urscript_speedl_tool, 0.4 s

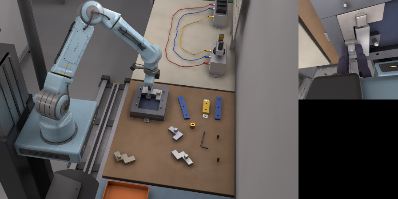R 28 1247 1367, -1 100 0, -16 0 -99, 15. Base. Camera 2163, 1 70 71, 100 -2 0

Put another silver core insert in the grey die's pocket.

speedl(in_tool([0.002, -0.002, 0.023, 0.00, 0.00, 0.00]), a=5)
rq_move(254)
set_base([0.000, 0.000, 0.000])
